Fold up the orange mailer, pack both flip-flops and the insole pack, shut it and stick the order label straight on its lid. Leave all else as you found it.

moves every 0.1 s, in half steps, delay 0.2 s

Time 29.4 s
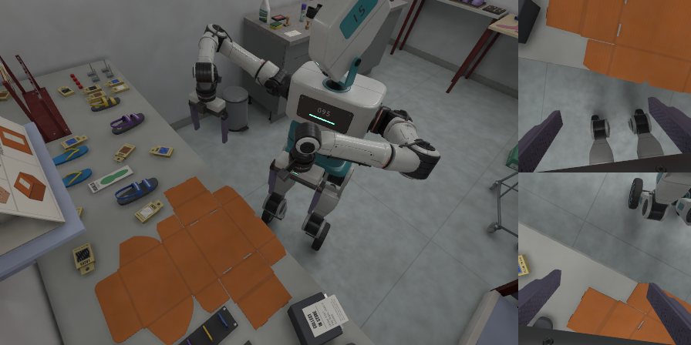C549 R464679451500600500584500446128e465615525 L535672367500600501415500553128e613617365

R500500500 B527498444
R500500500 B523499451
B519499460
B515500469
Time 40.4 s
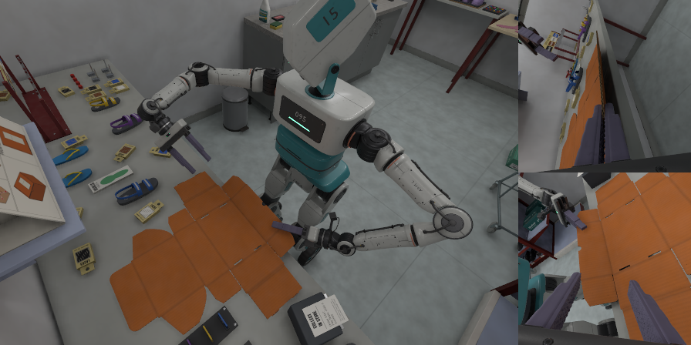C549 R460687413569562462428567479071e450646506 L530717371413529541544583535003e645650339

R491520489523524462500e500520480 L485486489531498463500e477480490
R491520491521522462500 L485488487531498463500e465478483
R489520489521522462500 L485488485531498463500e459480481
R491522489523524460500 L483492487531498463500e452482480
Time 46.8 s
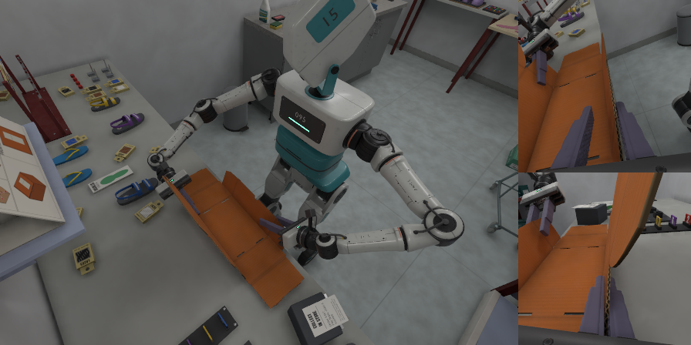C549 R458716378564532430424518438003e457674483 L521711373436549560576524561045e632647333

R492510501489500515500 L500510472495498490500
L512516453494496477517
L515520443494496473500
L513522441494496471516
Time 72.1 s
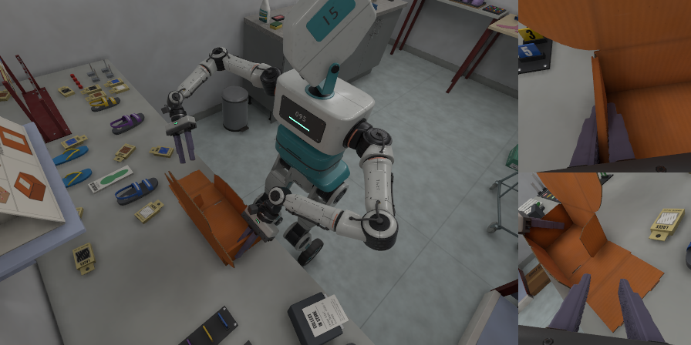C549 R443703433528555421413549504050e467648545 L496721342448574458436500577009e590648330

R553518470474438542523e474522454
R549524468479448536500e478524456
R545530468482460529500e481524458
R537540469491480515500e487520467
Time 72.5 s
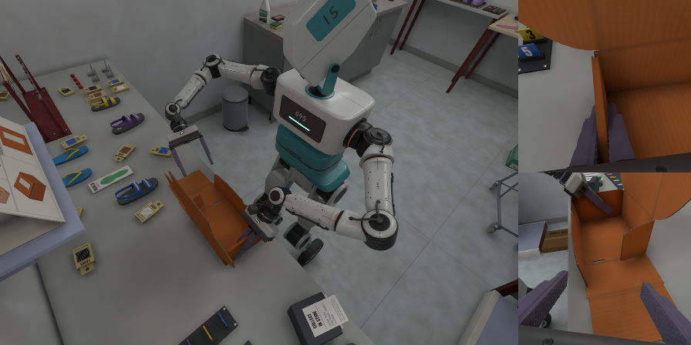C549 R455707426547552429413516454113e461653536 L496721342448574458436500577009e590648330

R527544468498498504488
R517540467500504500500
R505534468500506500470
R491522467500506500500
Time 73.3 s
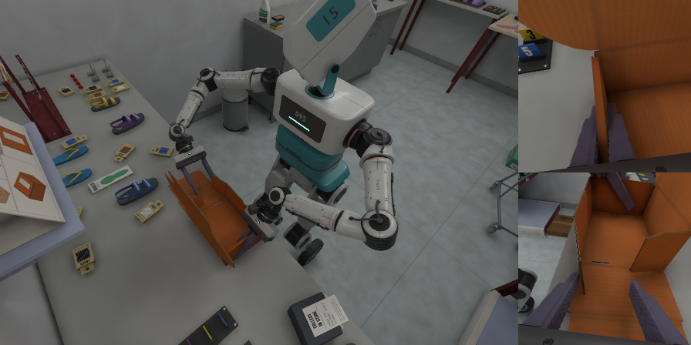C549 R462721411550553431419500441074e456661522 L496721342449574457436500577009e590648330

R502494458500500500500
R515492461500496500500
R525490466500492500505
R529492468500492500500
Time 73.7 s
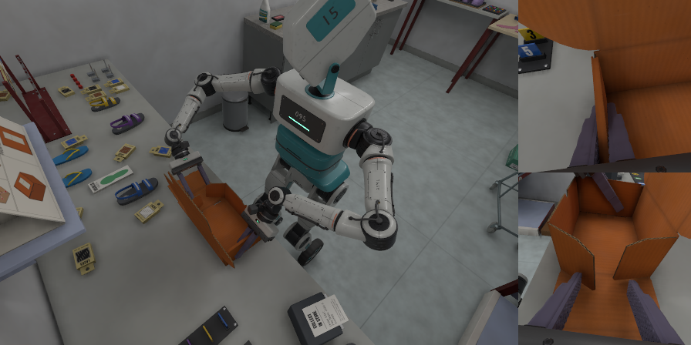C549 R460720402549553431419500442068e454663515 L496721342449574457436500577009e590648330

R529494468500494500518
R531494466500496500500
R531492466500498500523
R529492466
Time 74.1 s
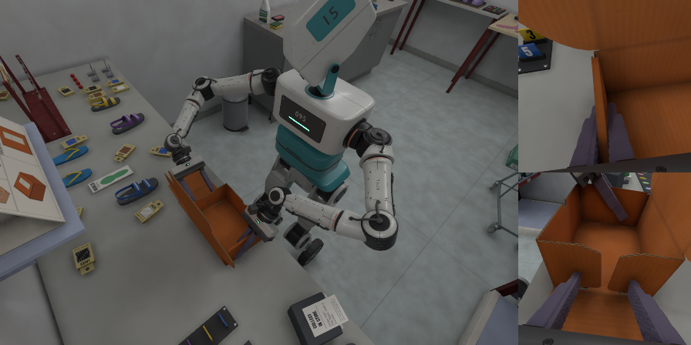C549 R465718394553553434422500437081e453664508 L496721342448574458436500577009e590648330

R527494468498500500524e496494476
R527496470
R524494472
R513498485
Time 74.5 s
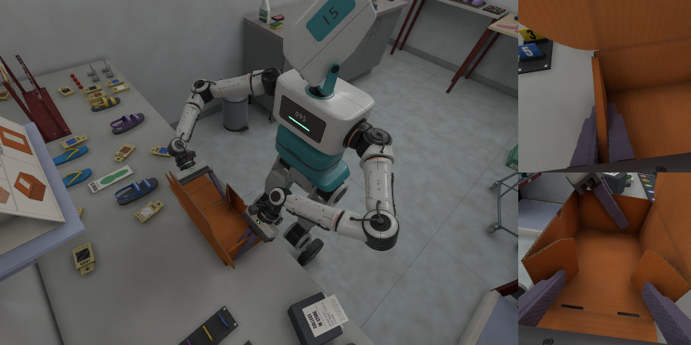C549 R471717387554553435423500437124e452663502 L496721342448574458437500577009e591648330

R504500494
hold
hold
hold
R500500502500500500490
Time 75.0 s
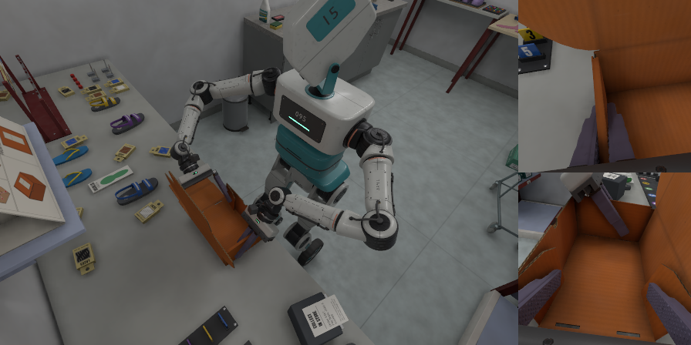C549 R475716383554553434423500437128e452663499 L496721342448574458436500577009e590648330

R493494507500500500490
R484486519500500500490
R469468537
R453456554502500498460
R444452564504506496490
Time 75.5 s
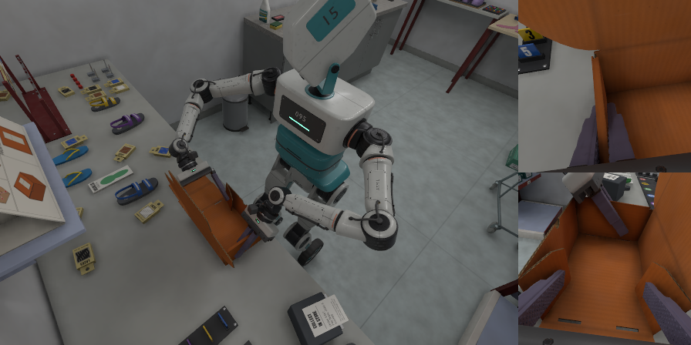C549 R472714386554553434423500437117e452662501 L496721342448574458436500577009e590648330

R442458565507514493463
R438468567511524485500
R432474567518534477475
R430478566522540474500
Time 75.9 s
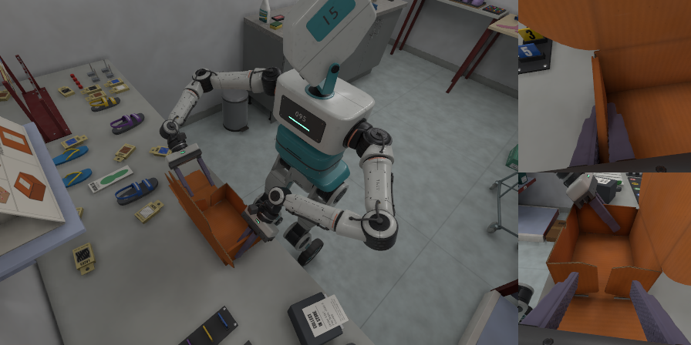C549 R460704401551553432418506443077e452657514 L496721342448574458436500577009e590648330

R430482566522544474464
R432484567522544472500
R434484567522544472489
R443488559520546472500
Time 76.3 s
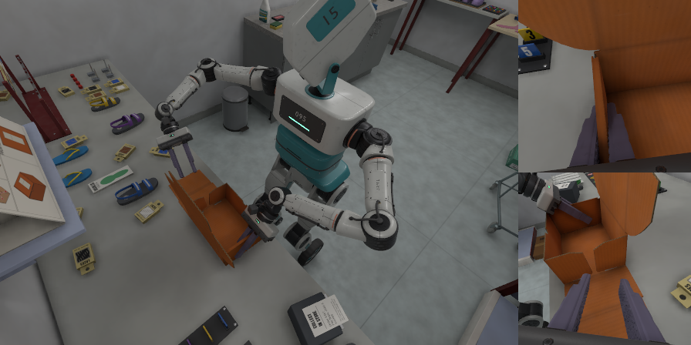C549 R445700416539556427408530474043e456651527 L496721342448574458436500577009e590648330

R457496553519546469487
R470500548519548469500
R478504542517550469489
R485506539515550467500
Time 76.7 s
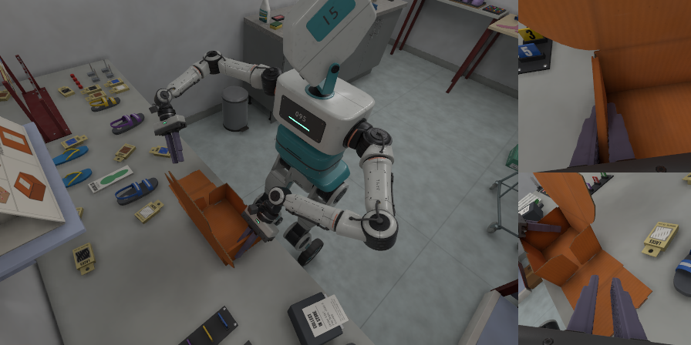C549 R433698429526560424416552513019e461648538 L496721342448574458436500577009e590648330

R487508535515546469500
R492506521510528481500
R498502506502510494500
hold
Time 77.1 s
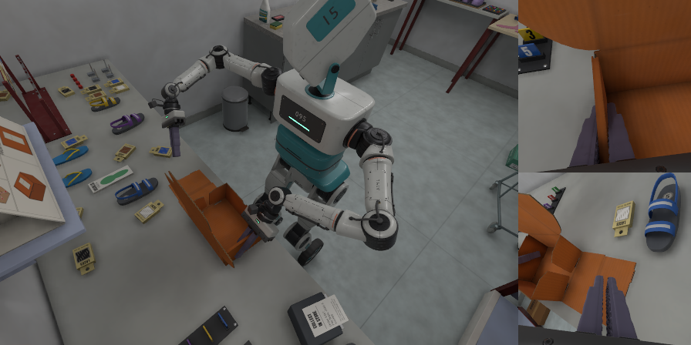C549 R430699437512564424439566545006e467645546 L496721342448574458436500577009e590648330

hold
R500508502501510492494 L502500498505500506500
R502518502503520484500 L502500496513500513500
R506524499503518486500 L504500494519500518500
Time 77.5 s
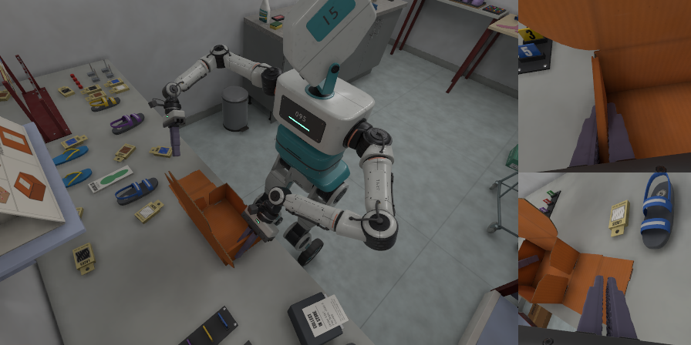C549 R430699437511564424442566547006e468645547 L496721342448574458436499577009e590648330

R509528493501514490500 L504500494521500518500
R511532487 L504500494521500518500
R520536478 L502500496517500515500
R536542457500500500500 L500500498509500509500
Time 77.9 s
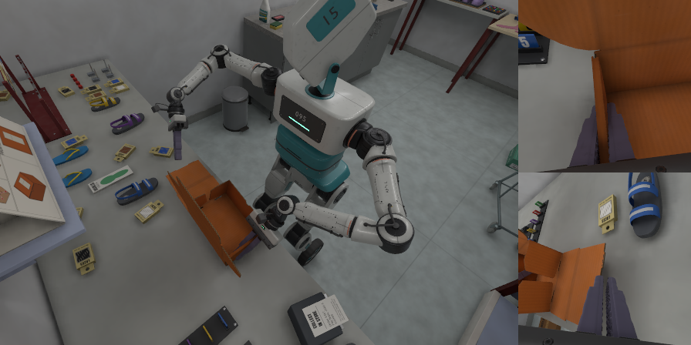C549 R431705437508564423455571555000e469645548 L497721341439573469437480576009e600650329

R549548438e474510470
R556550430498500498500e471510461
R554540434 L500500500498500500500
R542498451 L498500502493500493500
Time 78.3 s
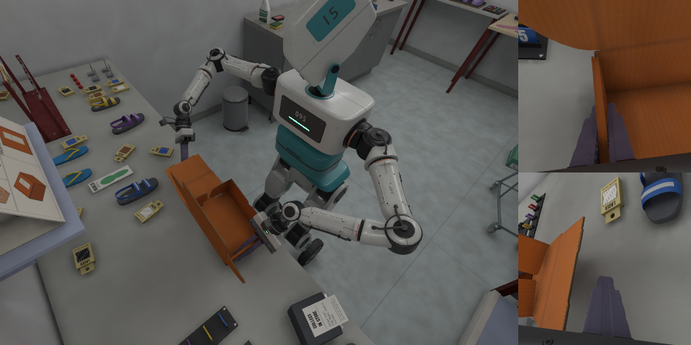C549 R440715426508564423456571554000e465647543 L497721340436572473439473574009e606651329

R531454466502500502515 L496500504485500487500
R527442470505502506500 L498500504481500484500
R529448466507504511539 L498500504479500484500
R527458460507506515500 L498500504481500484500
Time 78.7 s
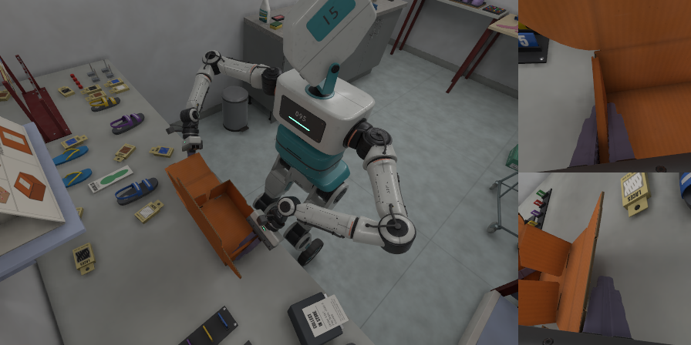C549 R449712415507564424455571555000e461648537 L496721341440573468437483576009e601650329

R528468456509506515540 L498500504483500487500
R524474452509506515525 L498500502489500491500
R522478448509504515512
R522482448511504517500e473486421
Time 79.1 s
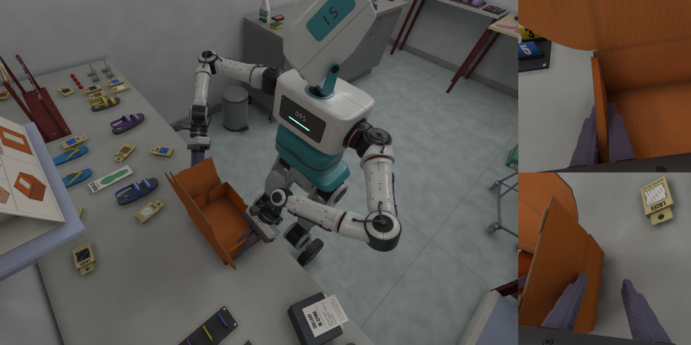C549 R455704406497569428450562561058e457644531 L496721342448575459436498577009e592649330

R522488448513504517507e475484416
R518500449514504519500e480482406
R518514451518502522500
R514532457524500526500
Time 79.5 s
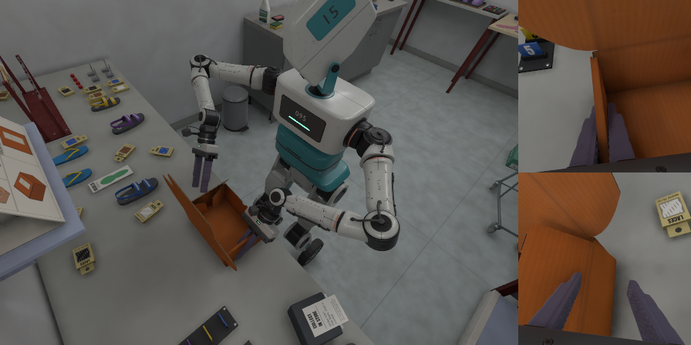C549 R459700395485575435445548568068e451642514 L496721341449575458435498576009e591648330

R507546470530502531488 L495500510
R497552484531502533500
R492566497531502533478e519500399
R488584499526502526500
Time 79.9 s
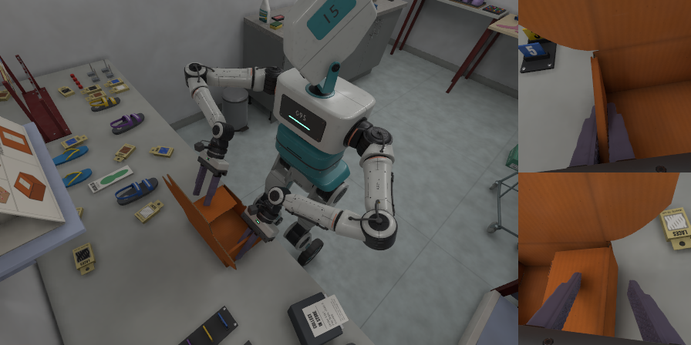C549 R461704387467580449438523575069e450639490 L496721341450574456434501575009e590648331

R484600501521504518478
R469612505517506515500
R499468488494498498500 L497506492500498498500
L503506490500496498500
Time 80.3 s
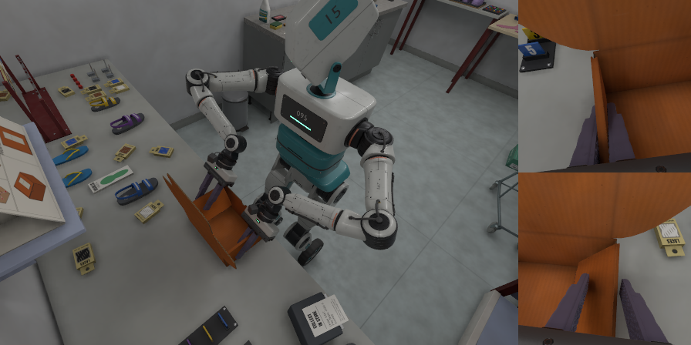C549 R460715386453577457436504577046e452638476 L496721341449574456435500576009e589649331

hold
hold
hold
hold
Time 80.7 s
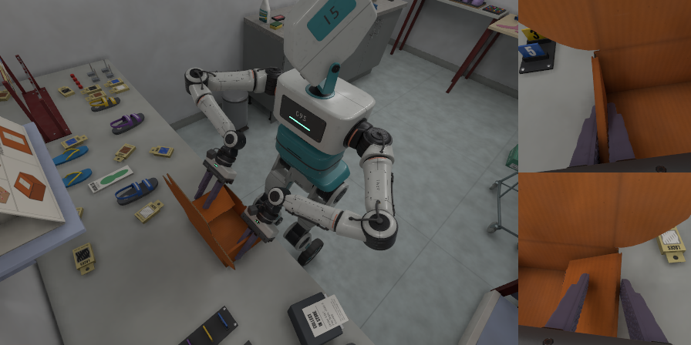C549 R462705384455576452435510576047e452638477 L496721341449574456435500576009e590649331

R504500498488498481524e491502539
R508496495477496464536
R508492497473494460500
R510490495475494464540
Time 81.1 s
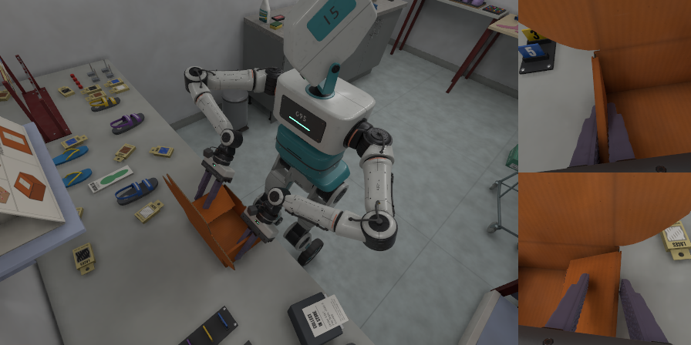C549 R462705384463577447436520574047e451638481 L496721340449574456435500576009e590649331

R508486495479496468532
R508486497480496470500
R506486497480494472500
R506486497480494474500e502506544
